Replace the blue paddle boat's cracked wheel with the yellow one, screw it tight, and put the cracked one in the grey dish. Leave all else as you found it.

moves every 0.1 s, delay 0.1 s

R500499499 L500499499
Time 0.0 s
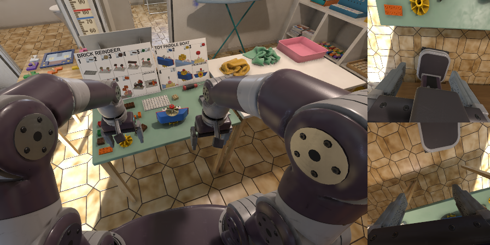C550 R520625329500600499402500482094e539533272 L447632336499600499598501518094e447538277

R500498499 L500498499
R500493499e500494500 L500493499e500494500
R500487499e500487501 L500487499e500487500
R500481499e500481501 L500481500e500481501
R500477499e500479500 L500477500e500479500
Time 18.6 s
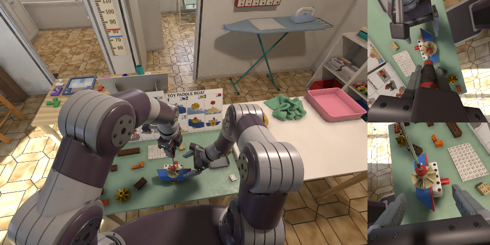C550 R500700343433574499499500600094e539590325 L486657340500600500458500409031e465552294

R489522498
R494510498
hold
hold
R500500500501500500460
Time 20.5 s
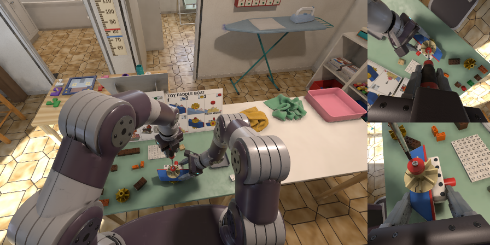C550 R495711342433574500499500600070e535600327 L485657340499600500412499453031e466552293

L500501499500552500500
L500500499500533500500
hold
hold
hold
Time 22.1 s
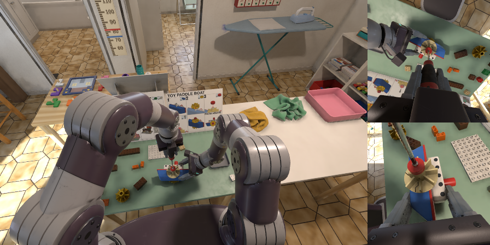C550 R495711342433574500499500600070e535600327 L485661340499600501408499460031e466554295

L498503498499442500500
L499503497500443500500
L499503497500443500500
L499502497499443500500
L499502497499443500500
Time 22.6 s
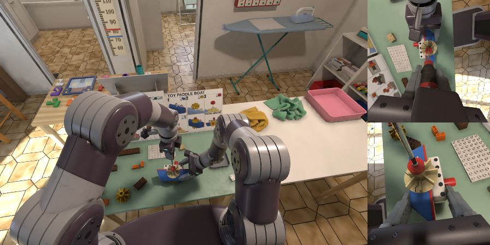C550 R495711342433574500499500600070e535600327 L485661340499600500498500400031e466554295

L499502497499443500500
L500502497499443500500
L500502497499443500500
L500502498499443500500
L500502498499443500500
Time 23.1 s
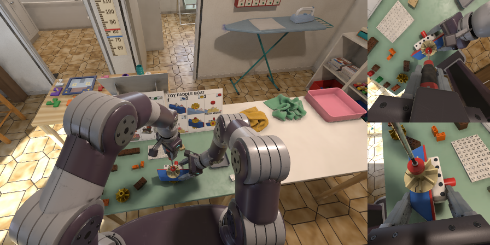C550 R495711342433574500499500600070e535600327 L485661339500600499585499447031e466554295

L500502498499443500500
L500502498499444500500
L500502498499444499500
L500502498499443499500
L500502498499443500500
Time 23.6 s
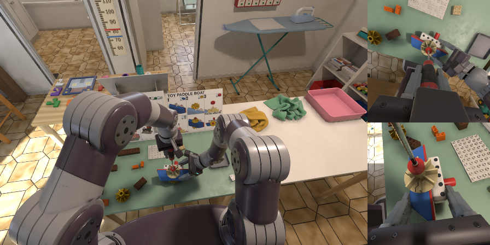C550 R495711342433574500499500600070e535600327 L485661340501600500593499537031e465553295

L500502499499443500500
L500502499499443500500
L499502499500443499500
L499502498500443500500
L499502499500443500500
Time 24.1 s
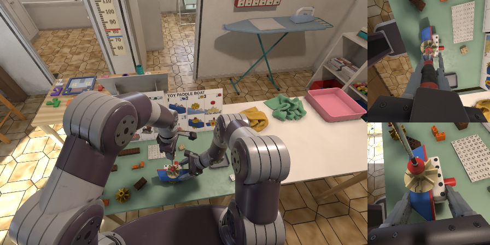C550 R495711342433574500499500600070e535600327 L486661340501600501515499599031e466553295

L499502499499447500500
L499502499499466500500
L499502498500487500500
hold
hold
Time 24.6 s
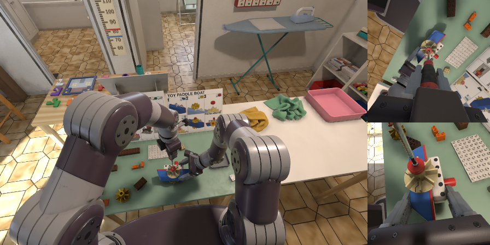C550 R495711342433574500499500600070e535600327 L485661340500600501446499584031e466553295

L499496498500503500500
L499491498500510500500
L500490498500528500500
L500494498500546500500
L500498498500556500500
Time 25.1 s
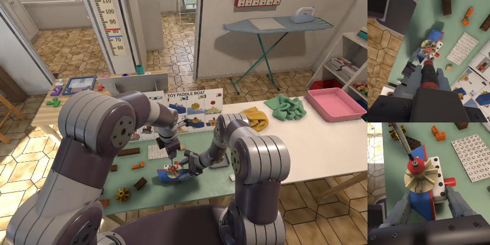C550 R495711342433574500499500600070e535600327 L485658340501600502463499593031e465552293

L500499498500557500500
L499500498500557500500
L499499498501557500500
L499499498501557500500
L499499498500557501500
